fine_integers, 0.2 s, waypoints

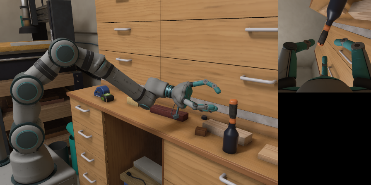R 635 -429 202, 30 -95 -11, 95 28 12, 74, tips 0 -47 179, 41 23 178, -41 24 179. Camera -204 -893 525, 64 71 -29, 73 -68 -2
63527,-42949,20246,11228,13465,-8553,7419,0,-4692,17880,4059,2301,17832,-4070,2372,17877

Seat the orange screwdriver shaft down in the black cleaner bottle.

62583,-39881,21520,11282,13460,-8589,7462,0,-4681,17880,4077,2302,17828,-4064,2358,17884
